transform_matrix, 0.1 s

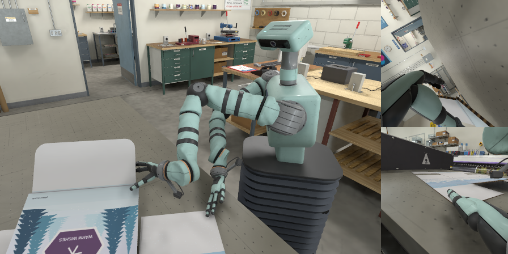R 225 364 -12, -54 44 -72, 51 85 13, 26, tips 47 87 62, 22 120 83, 6 131 83. L 551 416 100, 84 45 -32, -48 88 -1, 81, tips 13 10 103, 18 -89 104, 3 -89 105. Camera 220 1012 616, 19 -88 -44, -98 -21 1
right matrix: -0.669 0.514 -0.537 0.225 0.301 0.848 0.436 0.364 0.680 0.130 -0.722 -0.012; gripper: 0.026; thumb: 0.047 0.087 0.062; index: 0.022 0.120 0.083; middle: 0.006 0.131 0.083
left matrix: -0.274 -0.476 0.836 0.551 -0.158 0.879 0.449 0.416 -0.949 -0.009 -0.317 0.100; gripper: 0.081; thumb: 0.013 0.010 0.103; index: 0.018 -0.089 0.104; middle: 0.003 -0.089 0.105

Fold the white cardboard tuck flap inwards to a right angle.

right matrix: -0.663 0.515 -0.543 0.225 0.309 0.849 0.428 0.364 0.682 0.116 -0.722 -0.013; gripper: 0.025; index: 0.022 0.121 0.081; middle: 0.001 0.128 0.087
left matrix: -0.265 -0.476 0.839 0.551 -0.191 0.879 0.438 0.417 -0.945 -0.044 -0.324 0.101
